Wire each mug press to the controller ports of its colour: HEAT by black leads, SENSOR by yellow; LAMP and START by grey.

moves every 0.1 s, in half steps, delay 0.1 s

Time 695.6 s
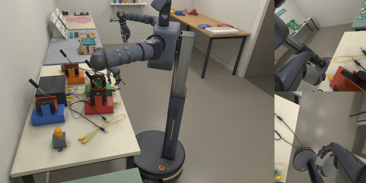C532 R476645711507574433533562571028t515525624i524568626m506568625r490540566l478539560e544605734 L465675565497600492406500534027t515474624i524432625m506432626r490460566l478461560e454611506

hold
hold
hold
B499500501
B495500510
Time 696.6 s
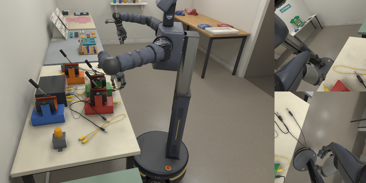C532 R469645696516574435523562575028t515525624i524568626m506568625r490540566l478539560e535605729 L477675549498599490402500520027t515474624i524432625m506432626r490460566l478461560e473610493

B478499546
B486499530
hold
R495502504 L493502503
hold
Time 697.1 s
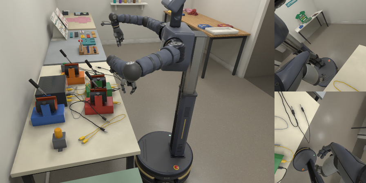C532 R466645683524574437513562578028t515525624i524568626m506568625r490540566l478539560e525605722 L492675537499599490400500508027t515474624i524432625m506432626r490460566l478461560e498610479

hold
hold
hold
hold
hold
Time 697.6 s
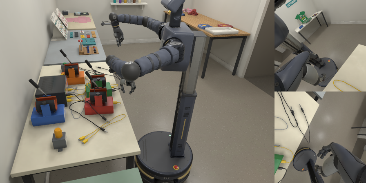C532 R466645684524574437514562578028t515525624i524568626m506568625r490540566l478539560e525605723 L491675538499599490400500508027t515474624i524432625m506432626r490460566l478461560e497610480

hold
hold
L491512484500488500500
L478528468500472500500
L461548451500456500500
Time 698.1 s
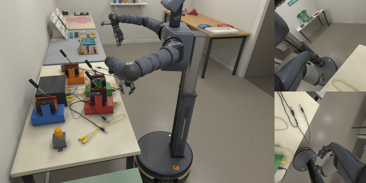C532 R466645684524574437514562578028t515525624i524568626m506568625r490540566l478539560e525605723 L489677536500599489400500502027t515474624i524432625m506432626r490460566l478461560e498611479

L451560438500446500500
L446568430500438500500
L444568426501436502500
L444568426501436502500
L445568428499436503500
